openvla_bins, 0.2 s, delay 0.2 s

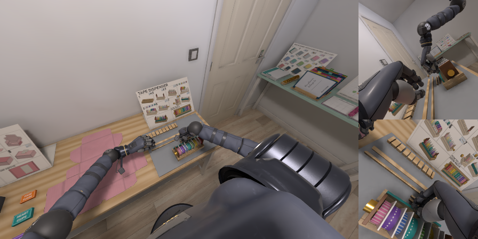R 34 142 790, 9 76 65, -49 -53 69, 0, tips 14 45 123, 23 50 125, 5 49 124, -10 40 61, -21 39 55. L -160 161 719, 62 21 76, -61 73 30, 5, tips 15 -36 125, 21 -56 125, 4 -57 125, -13 -58 122, -28 -59 109. Base. Head -34 49. Camera 760, 0 -66 -75

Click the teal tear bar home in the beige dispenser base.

128 129 129 128 128 128 0 128 128 128 128 128 128 128 128 128 128 128 127 128 129 127 128 128 128 128 128 128 15 128 128 128 128 128 128 128 128 128 128 128 128 128 128 128 128 128 128 128 128
